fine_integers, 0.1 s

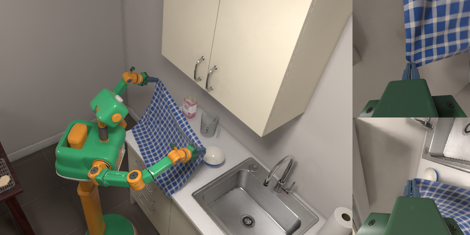R 560 55 331, 58 69 -43, -26 -35 -90, 1. L 216 574 336, 65 63 -43, -42 -18 -89, 2. Camera 493 -1044 1597, -6 72 -69, 99 14 7
55999,5485,33102,-19356,6754,-4624,143,21583,57370,33633,-18058,9472,-4023,188

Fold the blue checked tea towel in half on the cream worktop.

56543,5841,33111,-19147,6757,-4685,0,22013,57746,33669,-18030,9429,-4019,0
